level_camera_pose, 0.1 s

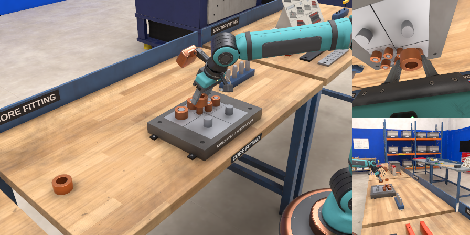R 70 619 1163, -32 90 28, -67 0 -74, 51. Camera 1619, -1 51 86, 100 2 0
R517655541468590528433500426051

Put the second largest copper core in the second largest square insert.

R534653548468590528433500426041
